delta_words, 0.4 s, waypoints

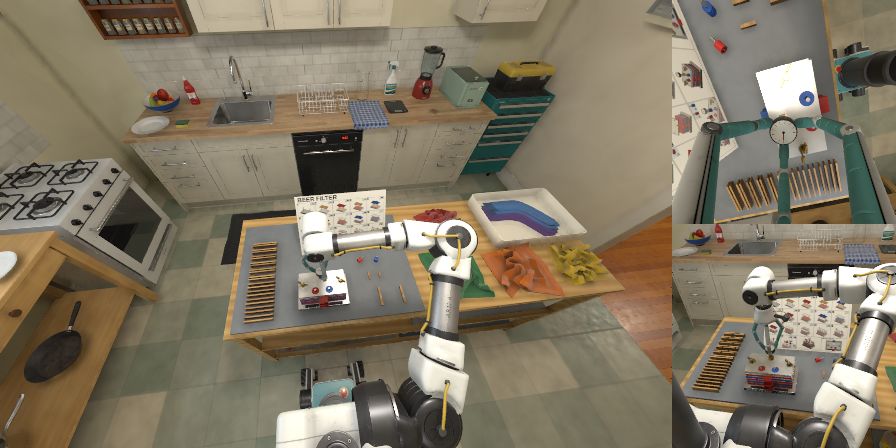R -64 821 389, 0 100 0, -62 0 -79, 36, tips 0 -25 198, 21 12 198, -20 12 198. Base. Camera 1001, 0 80 61, 100 0 0

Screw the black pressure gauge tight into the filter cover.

R right 0 cw 59 close 15t500515496i482490494m517490494 B500500500
